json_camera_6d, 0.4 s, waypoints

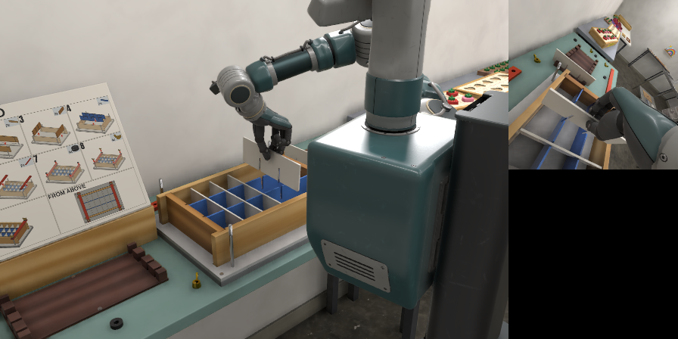R 39 -38 1268, 4 90 42, 78 -29 56, 0, tips 15 39 124, 21 53 124, 4 54 125, -10 40 66, -21 39 59. Base. Camera 660, -3 -90 -43
{"arm": {"position": [0.039, -0.038, 1.268], "rotation": [-0.627, -0.311, 0.714, 0.778, -0.292, 0.556], "gripper": 0.000, "thumb": [0.015, 0.039, 0.124], "index": [0.021, 0.053, 0.124], "middle": [0.004, 0.054, 0.125], "ring": [-0.010, 0.040, 0.066], "little": [-0.021, 0.039, 0.059]}, "base": [0.000, 0.000, 0.000]}

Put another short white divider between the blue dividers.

{"arm": {"position": [0.038, -0.029, 1.271], "rotation": [-0.619, -0.287, 0.731, 0.781, -0.321, 0.536], "gripper": 0.000, "thumb": [0.016, 0.052, 0.119], "index": [0.021, 0.045, 0.120], "middle": [0.003, 0.050, 0.123], "ring": [-0.010, 0.040, 0.066], "little": [-0.021, 0.039, 0.060]}, "base": [0.000, 0.000, 0.000]}
